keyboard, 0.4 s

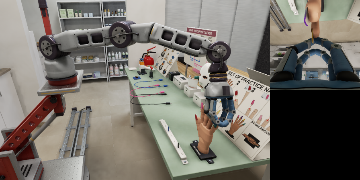R 300 369 531, 2 93 -37, 99 3 12, 0, tips 18 -5 145, 18 6 146, -18 5 145, -18 -5 145. Base. Camera 577, -1 40 92, 100 3 0

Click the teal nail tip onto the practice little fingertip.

> r5 s3 thumb 0 -1 1 index 0 1 2 middle 0 1 2 ring 0 -1 2
